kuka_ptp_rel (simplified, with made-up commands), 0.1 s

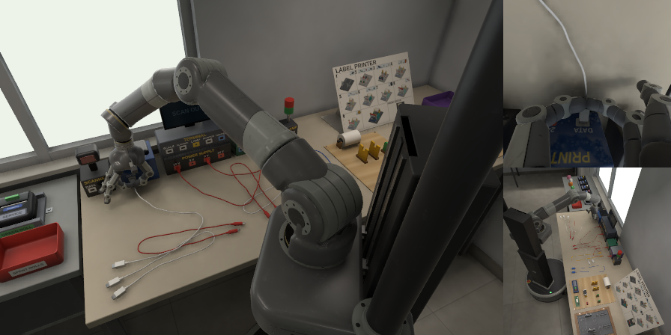R joints 38 67 23 62 -37 62 -75, 713 -291 33, 7 6 -100, 74 67 9, 0, tips 0 -13 158, 30 95 176, 0 7 160, -30 103 174. Torso joints 796. Base. Camera 72 447 816, 20 -75 -63, -97 -24 -2

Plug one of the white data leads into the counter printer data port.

PTP_REL {A1 -0.32, A2 0.15, A3 -0.27, A4 -0.71, A5 -0.34, A6 0.69, A7 -0.41}
